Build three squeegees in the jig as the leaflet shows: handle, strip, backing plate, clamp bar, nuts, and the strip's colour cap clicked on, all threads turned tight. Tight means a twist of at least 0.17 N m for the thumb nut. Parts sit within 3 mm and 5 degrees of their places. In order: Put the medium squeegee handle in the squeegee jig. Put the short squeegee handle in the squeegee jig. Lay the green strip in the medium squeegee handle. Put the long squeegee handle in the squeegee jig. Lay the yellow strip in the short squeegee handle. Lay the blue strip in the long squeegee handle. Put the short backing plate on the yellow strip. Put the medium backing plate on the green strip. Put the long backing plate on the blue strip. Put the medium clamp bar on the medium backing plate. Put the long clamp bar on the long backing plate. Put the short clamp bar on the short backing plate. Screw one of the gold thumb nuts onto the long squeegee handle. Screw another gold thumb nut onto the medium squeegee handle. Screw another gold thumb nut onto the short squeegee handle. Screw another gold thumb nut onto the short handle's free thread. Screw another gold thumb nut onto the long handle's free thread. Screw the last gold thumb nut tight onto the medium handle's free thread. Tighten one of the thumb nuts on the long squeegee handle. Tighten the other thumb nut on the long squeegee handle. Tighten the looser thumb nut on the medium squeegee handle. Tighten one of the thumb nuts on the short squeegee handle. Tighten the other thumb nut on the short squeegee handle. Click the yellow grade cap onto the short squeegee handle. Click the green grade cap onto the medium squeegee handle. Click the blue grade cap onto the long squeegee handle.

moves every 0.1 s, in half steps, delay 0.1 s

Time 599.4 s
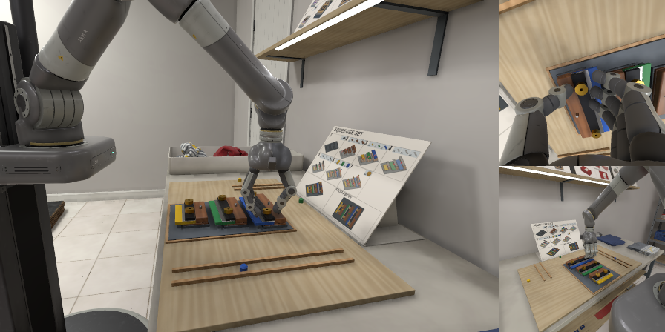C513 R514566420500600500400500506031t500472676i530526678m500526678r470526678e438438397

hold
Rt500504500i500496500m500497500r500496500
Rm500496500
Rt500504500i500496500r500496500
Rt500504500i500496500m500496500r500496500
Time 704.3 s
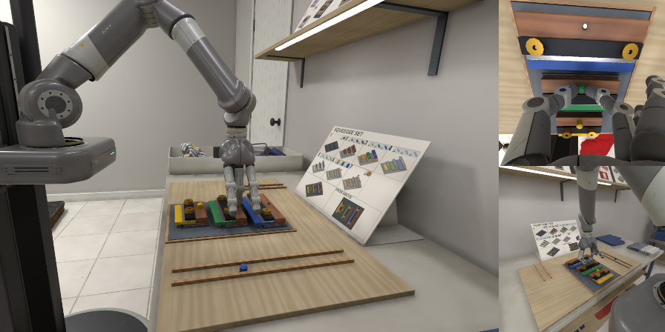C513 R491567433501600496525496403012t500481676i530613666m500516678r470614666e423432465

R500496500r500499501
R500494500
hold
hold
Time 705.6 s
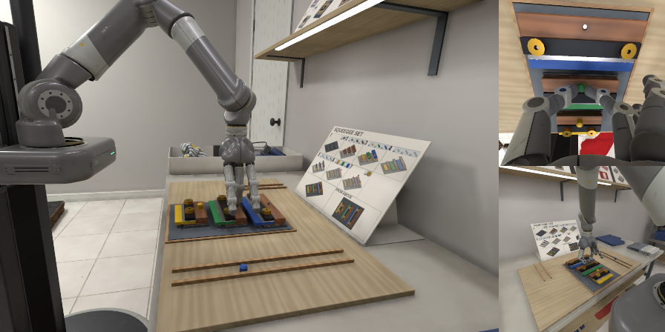C513 R491566433501600496525496403011t500481676i530611668m500515677r470611668e422431465

Rt500496500m500504500
Ri500507495m500504500r500507495
Ri500510493r500510492
Ri500511492m500502501r500510492
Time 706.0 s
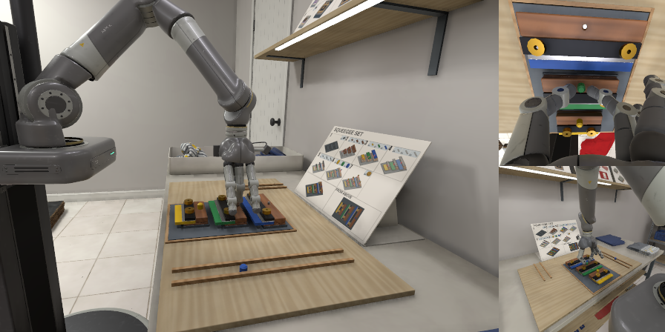C513 R491566433501600496525496403019t500477676i530614665m500520677r470614666e422431465

Ri500507494r500508493
Ri500504496
Ri500502498r500503497
Ri500503497r500502498
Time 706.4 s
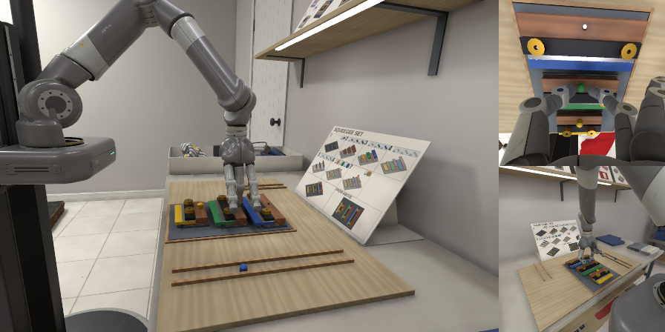C513 R491566433501600496525496403021t500477676i530620661m500521678r470623658e422431465

R500490500t500499500i500503497m500501500
R500474497498498501500i500505496
R502462482498488501500i500505496
R505458452500468500500t500499500
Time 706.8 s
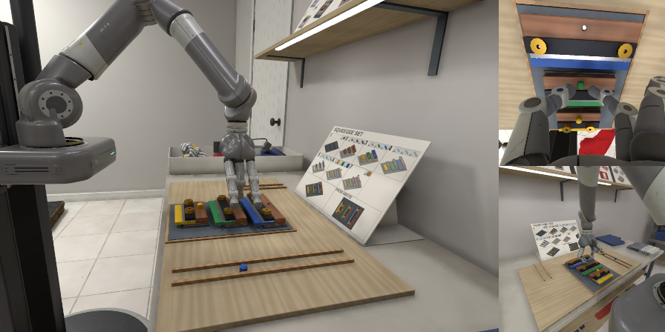C513 R491562432501600495527495404023t500476676i530620661m500522678r470624657e421430464

R508466423500448500500i500503497
R510484401500434500500
R510498391500426500500
R511500389500424500500
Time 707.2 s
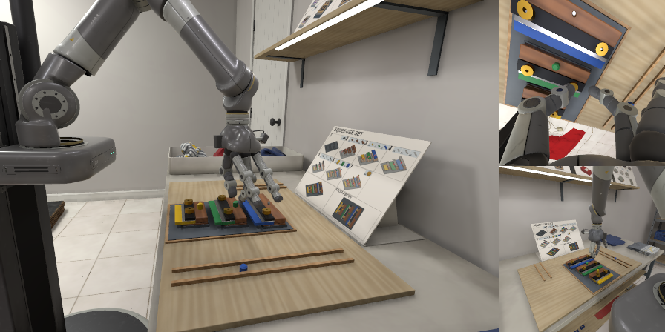C513 R494557414503600496565495424023t500475676i530624657m500522678r470624657e421425451

R511498389500424500500
R511500389500426500500
R509502387500424500500e525508422
R509500387499424498500e522512422
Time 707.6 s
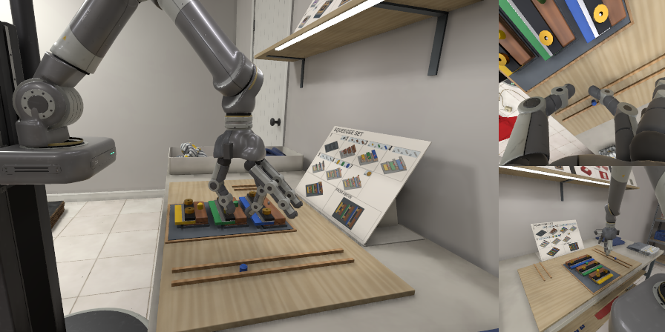C513 R496557390504600499596495473024t500475676i530624657m500522678r470624657e427425432

R510508399500430497500e522518425
R508526413499440498500e527526431
R507540441499460498500
R501540474500482500500
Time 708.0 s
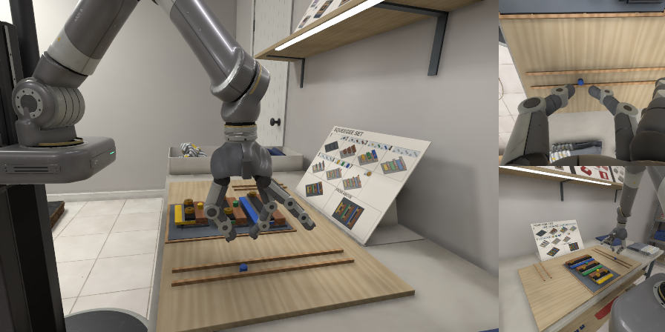C513 R498561368505600501597495522024t500475676i530624657m500522678r470624657e433429416

R499528496
hold
R500502500
hold
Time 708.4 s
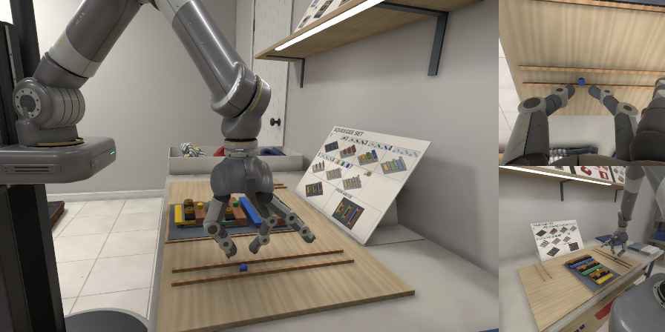C513 R498566367505600502596495526024t500475676i530624657m500522678r470624657e436432412

hold
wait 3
R501514502
R501526502
R501532502
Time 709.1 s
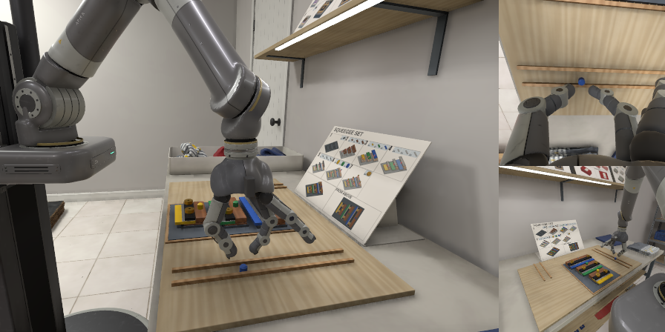C513 R499567367505600502596495526024t500475676i530624657m500522678r470624657e437433412

R501530502499502498500
R501526502
R501520502
hold
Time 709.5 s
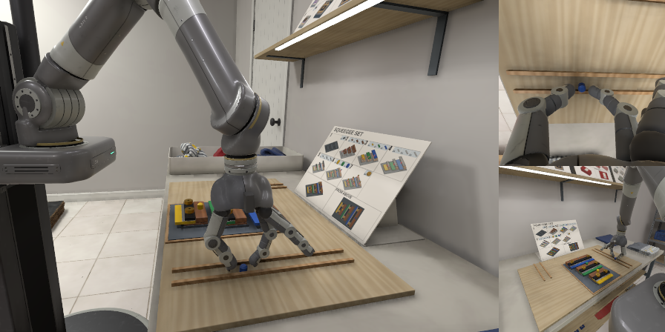C513 R499574367505600501597495525024t500475676i530624657m500522678r470624657e440436410

R500502500
hold
hold
Rt500505500m500494500
hold
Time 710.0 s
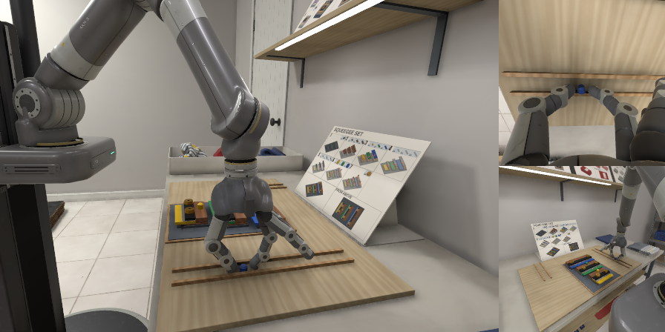C513 R499575367505600501597494525023t500475676i530624657m500522678r470624657e440436410

Rt500505500m500494500
Rt500505500m500494500
Rt500505500m500494500
Rt500502499m500497498r500500501
